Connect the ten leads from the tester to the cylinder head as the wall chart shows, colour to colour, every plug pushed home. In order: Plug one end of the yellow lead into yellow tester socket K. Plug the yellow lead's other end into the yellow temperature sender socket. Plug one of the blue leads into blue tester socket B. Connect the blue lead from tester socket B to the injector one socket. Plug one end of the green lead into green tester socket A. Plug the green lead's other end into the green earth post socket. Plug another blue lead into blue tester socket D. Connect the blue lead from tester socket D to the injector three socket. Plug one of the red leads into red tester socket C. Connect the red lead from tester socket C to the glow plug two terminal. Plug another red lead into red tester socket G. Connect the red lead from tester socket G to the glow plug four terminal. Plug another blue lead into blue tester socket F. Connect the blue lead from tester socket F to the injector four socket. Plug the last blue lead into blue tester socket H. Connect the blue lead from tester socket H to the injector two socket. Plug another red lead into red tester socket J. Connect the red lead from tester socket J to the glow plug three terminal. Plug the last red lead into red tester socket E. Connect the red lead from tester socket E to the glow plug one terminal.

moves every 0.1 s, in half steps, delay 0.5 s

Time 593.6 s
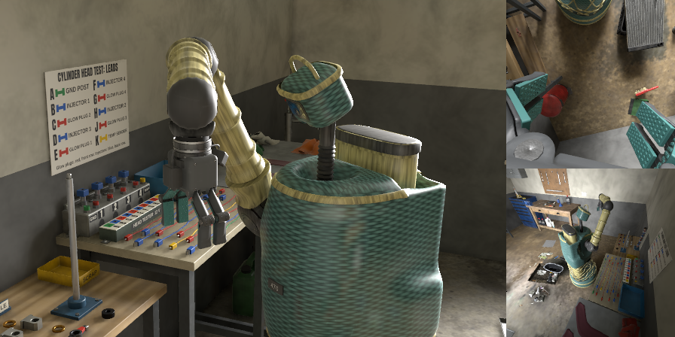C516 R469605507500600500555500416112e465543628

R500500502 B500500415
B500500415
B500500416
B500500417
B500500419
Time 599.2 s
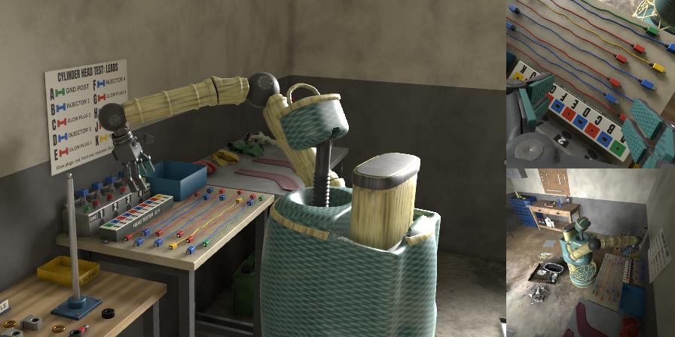C516 R416651728536591521495524403100e508579751

R540504529506490482464e511480477
R583508560510480465500e522456447
R598508573510474458500e527450432
R598508573510472456500e523460443
R596508573508470457500e525466453
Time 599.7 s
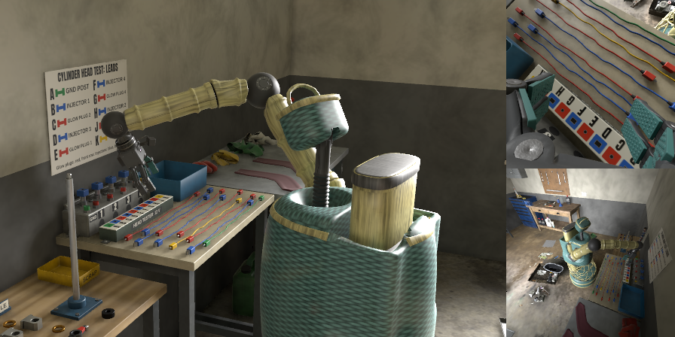C516 R418655739541587526506526404100e509579752

R597508575507468459500e534472477
R601506574506466464500e546480509
R599510577504464466500e558482527
R597510575503460468500e567484531
R594512572504458472500e576484533
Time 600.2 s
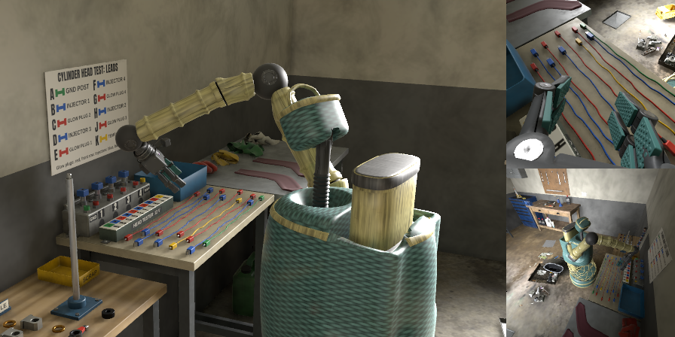C516 R440658756559568543534527410064e514570741

R594520572504454474500e583486535
R589532571503454477500e581490538
R584552564503456481500e570500541
R573562554503462485500e551506541
R543544533502478491500e529506526
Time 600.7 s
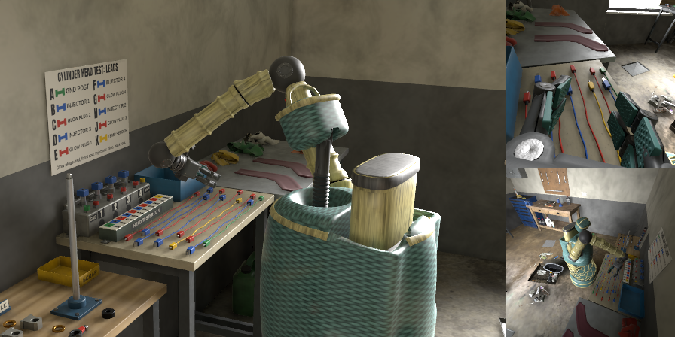C516 R466660777559546566569514429064e528565743

R515516509501492498500
hold
R500498498
hold
hold
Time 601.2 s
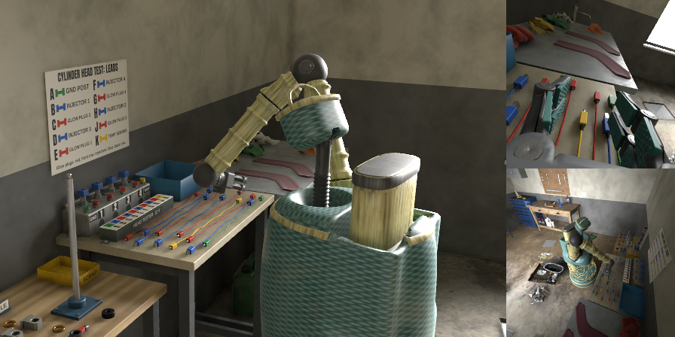C516 R488672794538535586591501459064e546563754

R502512510500502500463
R505528519
R504540517500502498500e475518523
R502544508e468520522
R500538502e471518517
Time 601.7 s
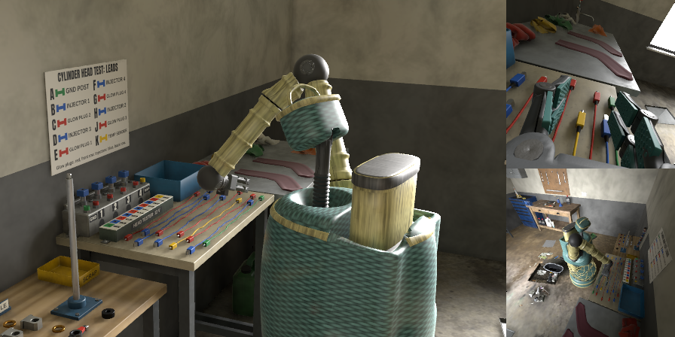C516 R488673795536535586592501461064e548564754

R500528500
R500516500
R500508500
hold
hold
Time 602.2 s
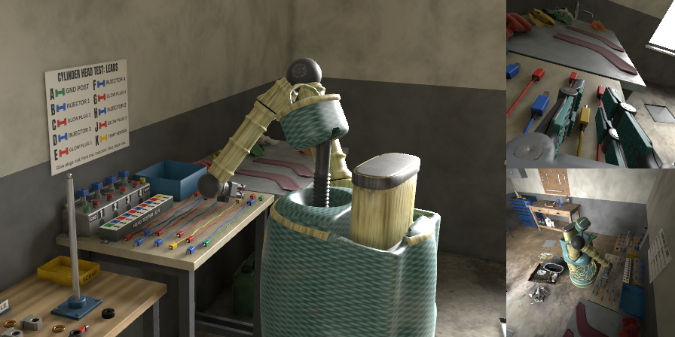C516 R489682798538534586591500459027e542567758

R500498498500500500473
hold
R500500500
hold
hold
R502500500
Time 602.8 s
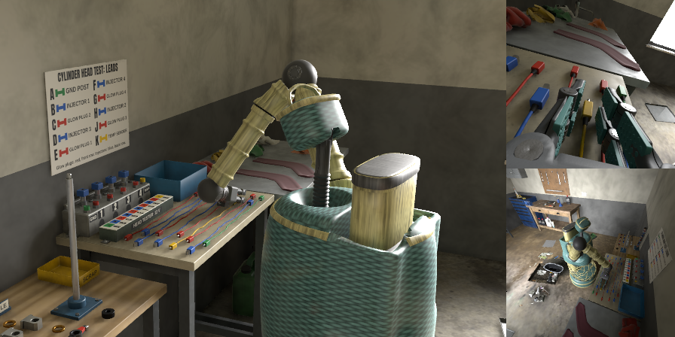C516 R489685798538534586591500459027e539569760

hold
hold
R500500500
hold
hold
R492472500498500500500
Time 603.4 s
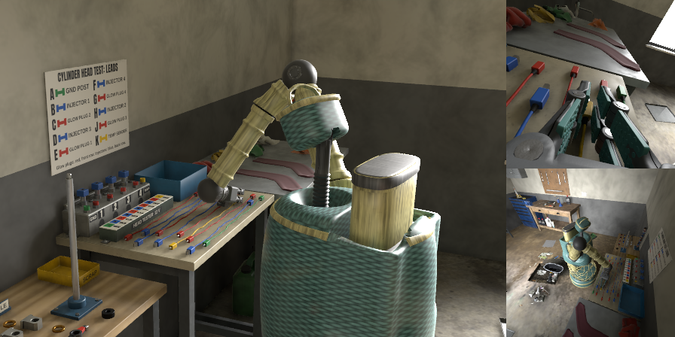C516 R489685798538534586591500459013e539569760

R484446500493500504500e550480494
R475434498476500512500e590486513
R463442499459500518500e607498534
R448452498451498520500e593514545
R435462497451498520500e566526552
R427470497452498522500e543536557
R428476499452498522500e529540561
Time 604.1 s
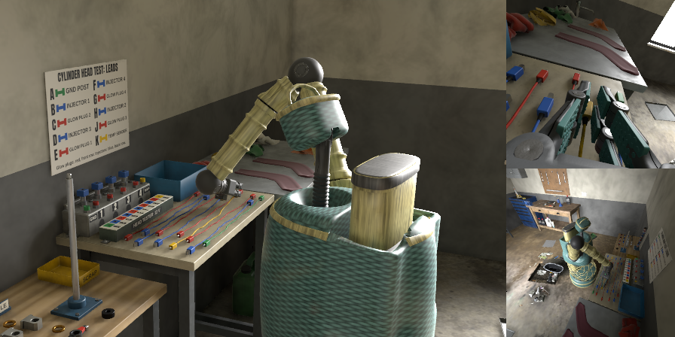C516 R486676798537543583591501459013e550566760

R428480499452498522500e517546562
R425482498452498522500e506550560
R423484496450498523500e498552558
R424490494452498522500e489554556
R423496488452498522500e483558556
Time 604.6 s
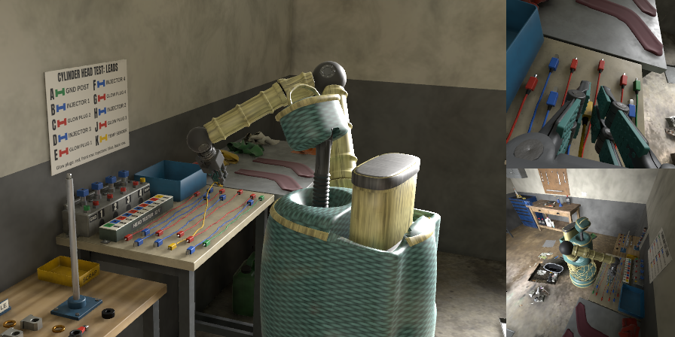C516 R469665797524580554592499460013e566573774

R422504486450498523500e476562555
R424512484450498523500e474566556
R426520483452500522500e472568554
R423524482454500522500e467570549
R425526481457500519500
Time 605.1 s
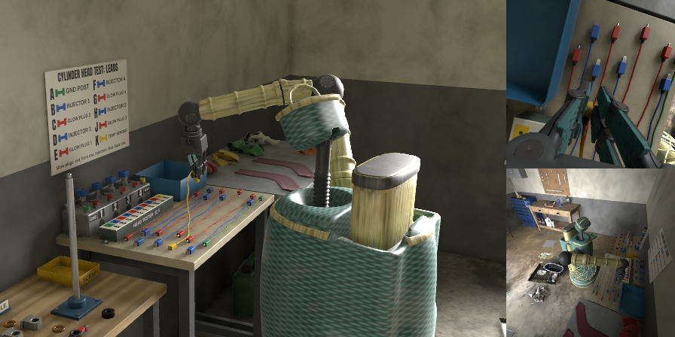C516 R451662796508598518592499462013e565584786

R435528487474500511500
R450526496
R470516497499500502500
hold
hold
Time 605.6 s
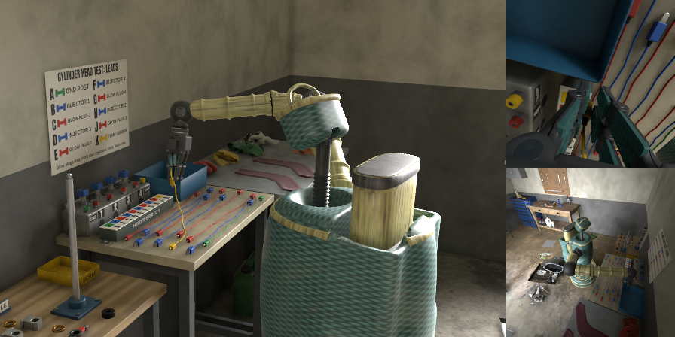C516 R429666791489595471593500463013e555604801

R500500498
hold
hold
hold
R501508494
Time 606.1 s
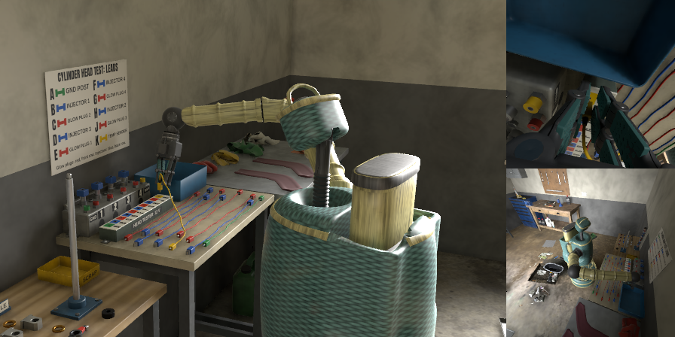C516 R422670791487593467593500463013e549606802

R502514489
R499514488
R497510488
R496510493
R500508498
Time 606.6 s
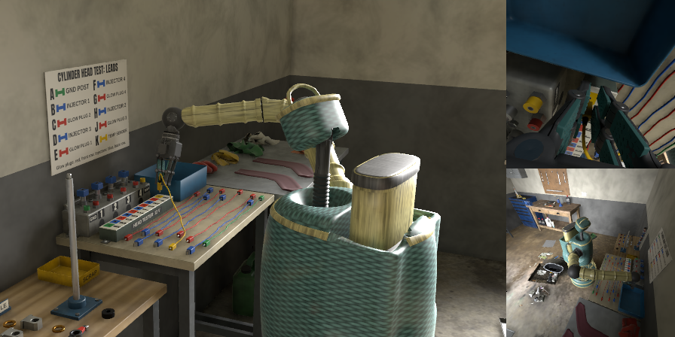C516 R422671790487593467593500463013e549606802

R500514502
R500518502
R500522500
R500522500
R500520498505500497500
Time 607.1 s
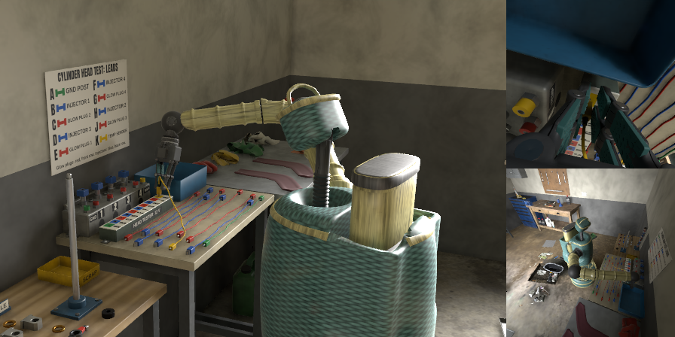C516 R421674788487593467593500463013e548607802

R500512498507498496500
R500508500
R500504502498500500500
R502502501
R500502500
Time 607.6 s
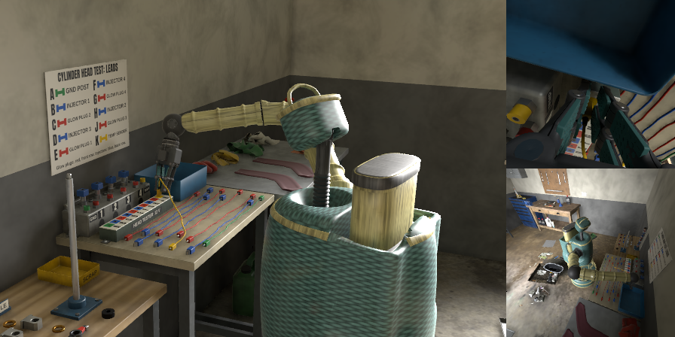C516 R421676788486593466593501463013e549608803

R500502500
hold
R502502501500500500510
hold
hold
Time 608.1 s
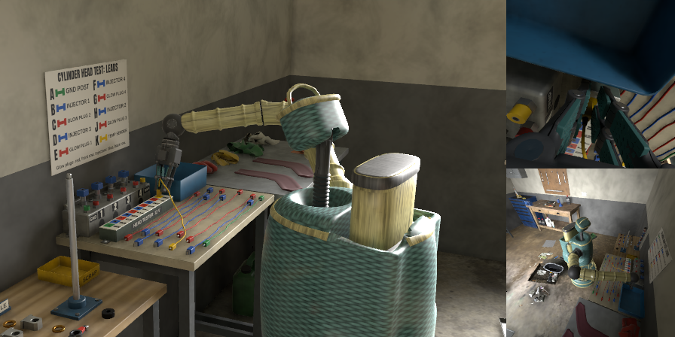C516 R421676788486593466593501463013e549608803

R500498498
R500494498
R508470508
R521444518500502498500
R547436507498510492500e542482496
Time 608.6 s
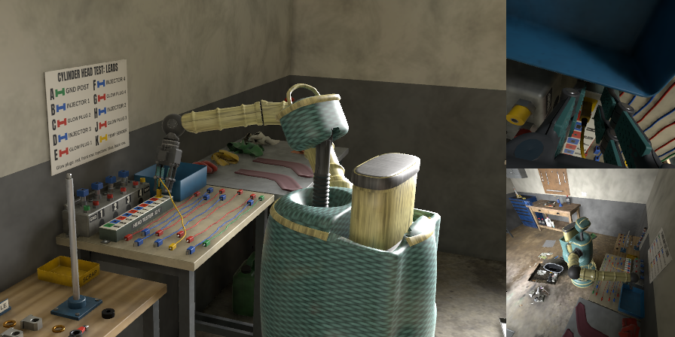C516 R422676788486593467593501463023e549608803

R568442492497520486500
R574454482493532479500
R571462479488542474500
R566468476485544471500
R567468478485544471500
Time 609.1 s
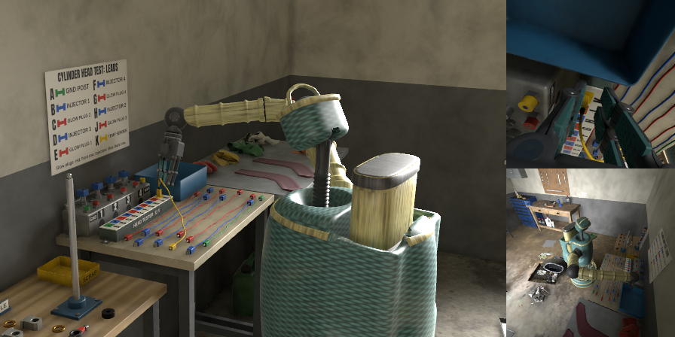C516 R425668790487593466592499462023e551606802

R569468477485544471500
R568468473483542471500e549486490
R556472461483542471500e543488490
R545478448480542470500
R525484434478542470500
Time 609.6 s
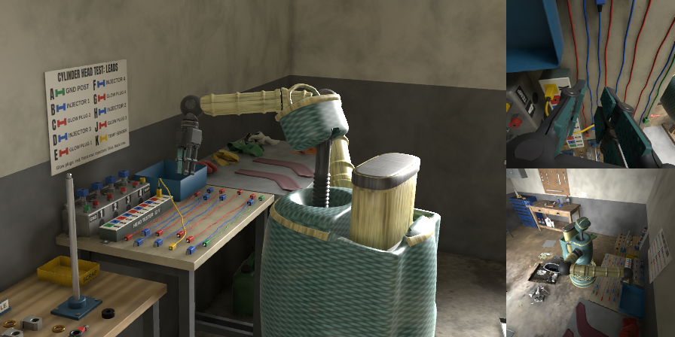C516 R444657786494592461572477435023e566599799

R507492426478540470500
R491500422478540468500
R485504421478540468500
R484504419478540468500
R485504421476538471500
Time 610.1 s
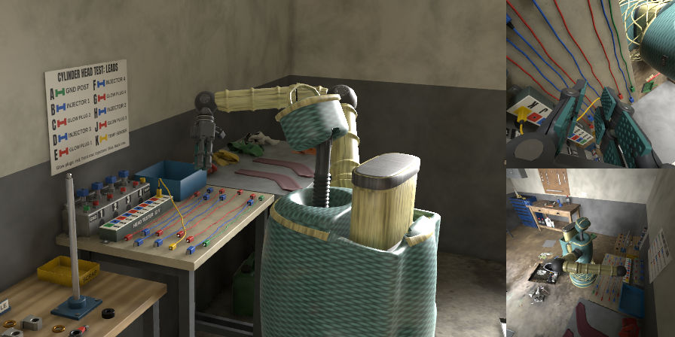C516 R459649773499584447528449419023e580593794

R483504422476538469500
R483504422475536467500
R482504420475536467500
R483504422475536467540
R483504422475536465540e485486487
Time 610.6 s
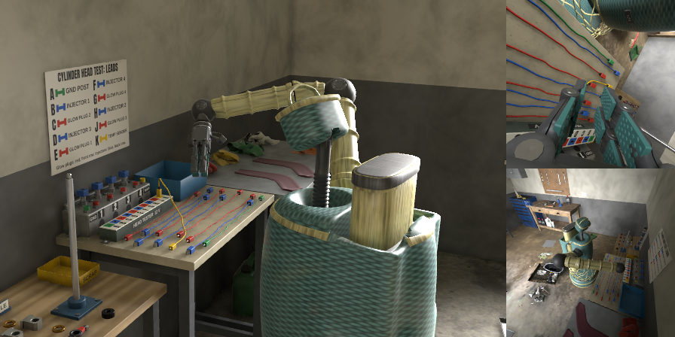C516 R457649754499574433486433427023e576587789

R483504422477534464540
R483504422477534464527
R485504421476534463500
R485510423476534463500
R484518428478532462500
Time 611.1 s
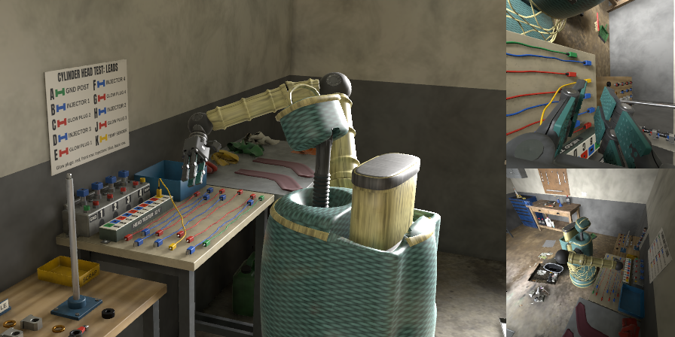C516 R453650734494559419444431454028e571581784

R485530432478532460500
R485542438478532460500
R487552448480530460500
R491560453482530459500
R491570453484528461500
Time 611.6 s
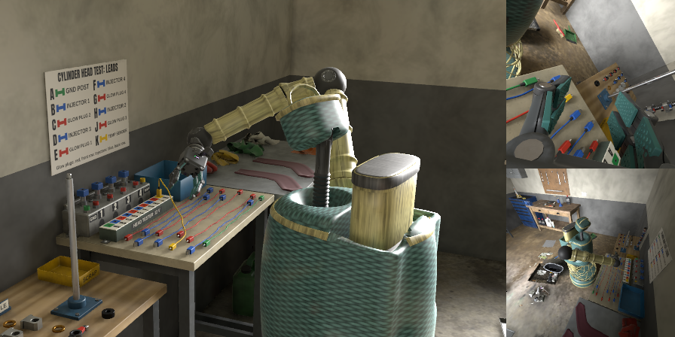C516 R449652713486544411414450489064e566577779

R491572457488524466500
R493548473492516477500
R500518490
hold
R500502498
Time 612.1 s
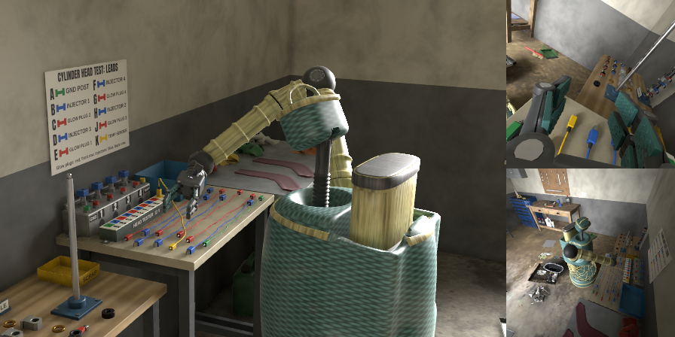C516 R446665698476535410403487521064e556576776

R498502499
hold
R499508494500500500463
R495520487
R492534485499502502500
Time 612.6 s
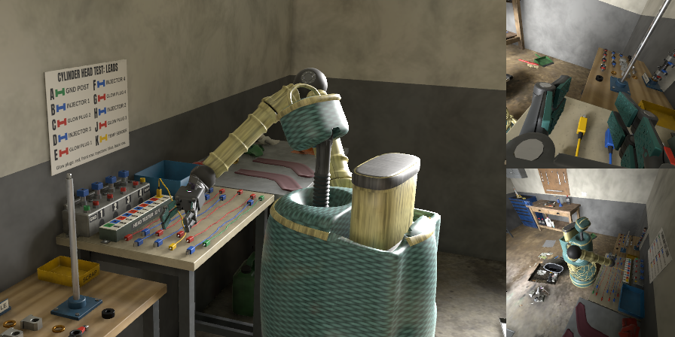C516 R445673693472535410405501530064e550577776

R493544489
R497542497
R500534498
R500522498
R500510500
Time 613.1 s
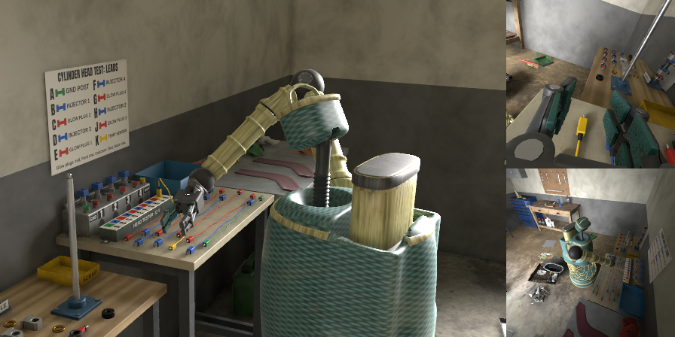C516 R444677691471534410405500530028e545580778

R500504500
hold
R500500498500500500473
hold
hold
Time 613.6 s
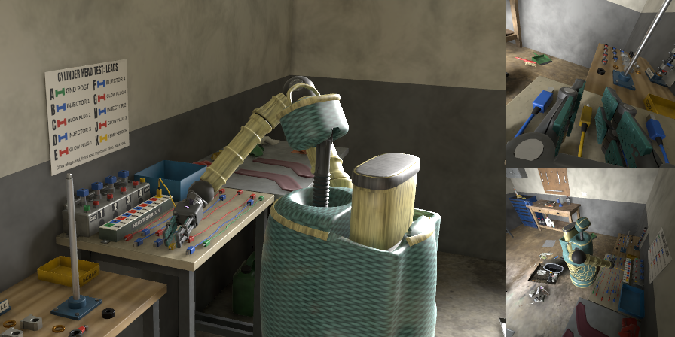C516 R443685690471533410405500531027e541585782

R500500500
hold
hold
hold
hold
R505472505502498500500
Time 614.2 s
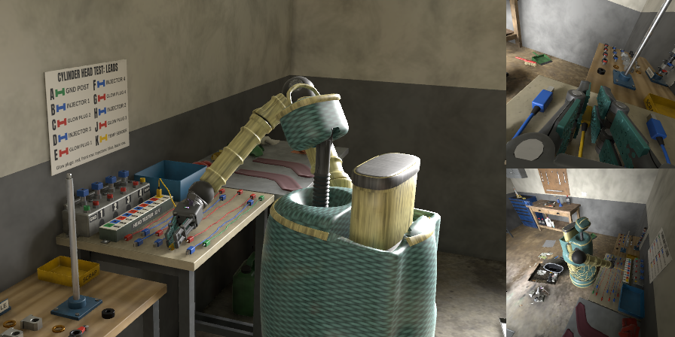C516 R443685690471534410405500531013e540586782

R511442512506496501500
R514420517517484504500e546420421
R508416525529470507500
R494424545535464508500
R482436568537464509500
R469450584538464511500
R462460590538466513500
R458464590539468515500
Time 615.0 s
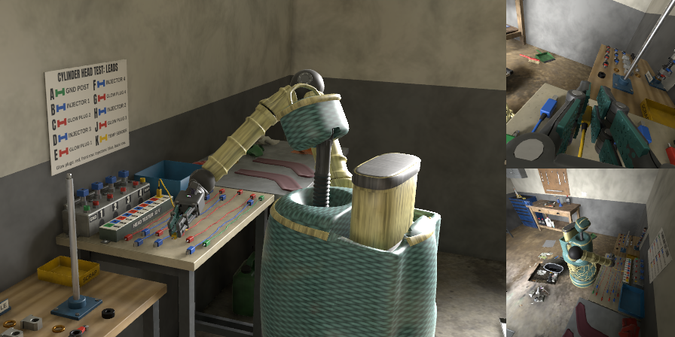C516 R445674693475538411403496526013e548576774

R459464592541472517500
R457464593543474516500
R457464593544476518500
R457468593546480518500
R456470599548482519500
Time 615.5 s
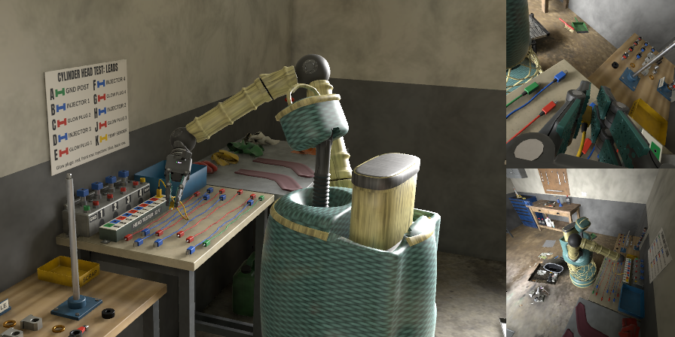C516 R440658711496565424402483491013e548564755

R458478599547484517500
R461488600549488517500
R461496602549490517500
R461498602551490516500
R463502600553492514500
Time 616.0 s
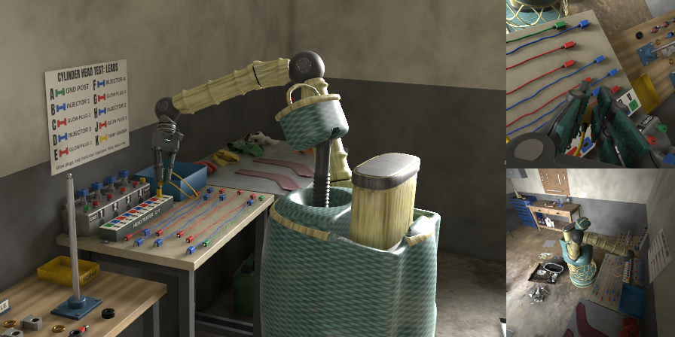C516 R429648737498589454411478461013e543560745

R464508597553494514500
R467530582544496510500
R470556563531498507500
R477564539517500504500
R484552518
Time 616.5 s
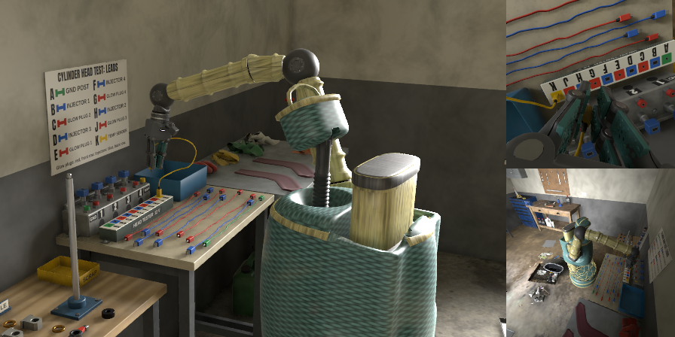C516 R418645764487599495420486442013e537558735

R494528508
R499512502
R499502496500498500500
hold
hold
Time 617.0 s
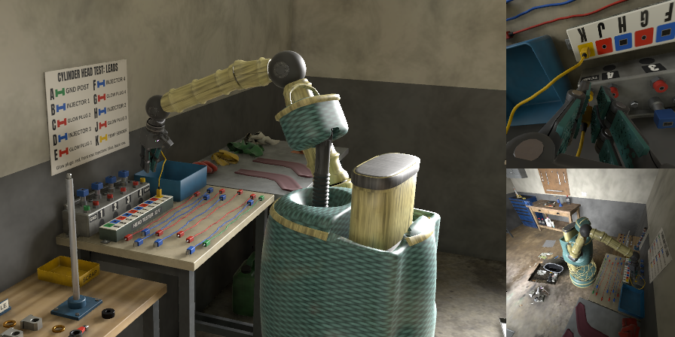C516 R409655784479594525422500437013e526559726

hold
hold
R500500502e504500507
Re504500507
hold
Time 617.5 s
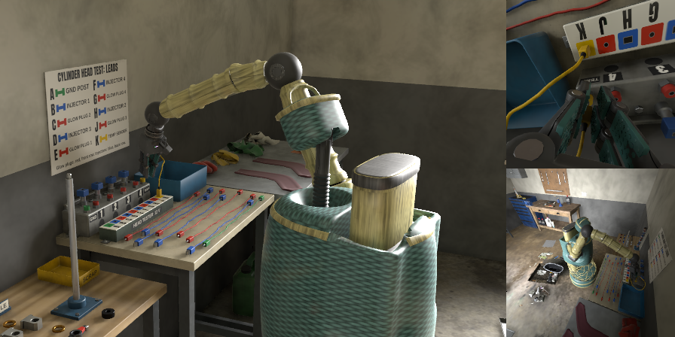C516 R408658784479594526422500437013e524560726

hold
R499504502502502500500
R495510505
R492512508500502502500
R492510508500502502500
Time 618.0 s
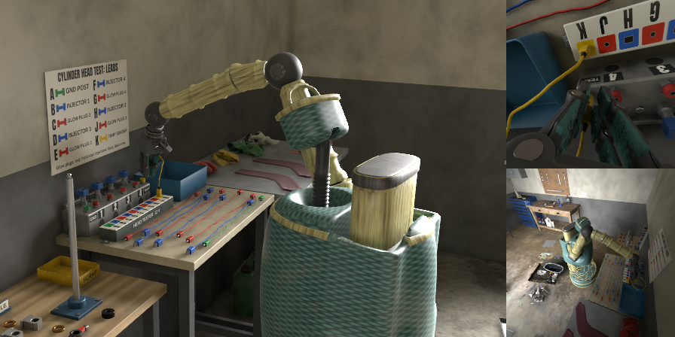C516 R408659785479594526423500437013e524560727

R497508505
R500508498
R501514498
R502520501
R500522502
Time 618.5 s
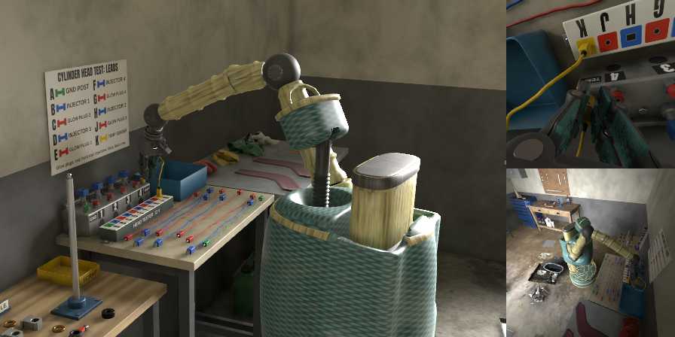C516 R407660786479594527422500438013e523561727

R500522502
R500522502497500495500
R501516504494500493500
R500508502
R502504501500500500500
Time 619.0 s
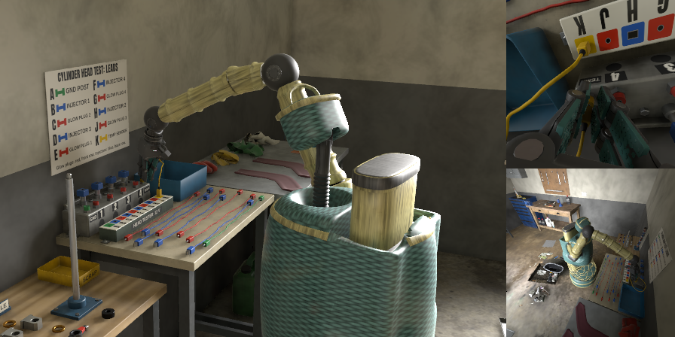C516 R407662786477593528422499438013e522561727

hold
R502502501
hold
hold
hold
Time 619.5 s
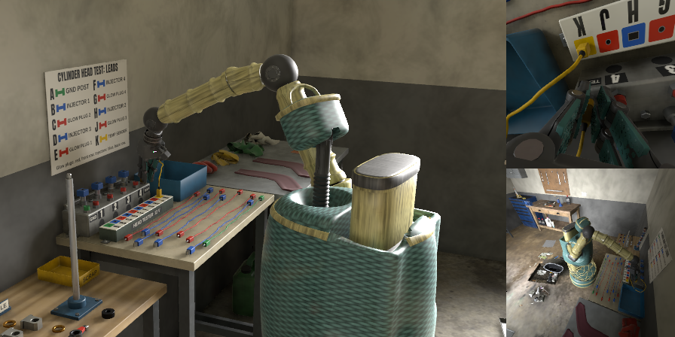C516 R407663786479594527422500438013e521562728

hold
R500502502500502498510
hold
hold
R500500498502500500500
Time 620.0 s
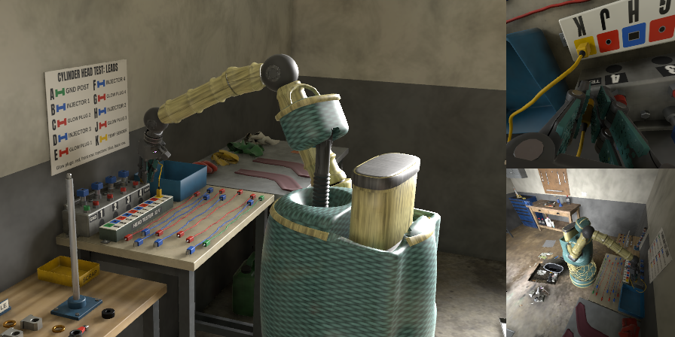C516 R407663786478594527422500437013e522562728

R499498496
R506476490
R512446483
R523418470496502499500
R531410457489506498500e558476492
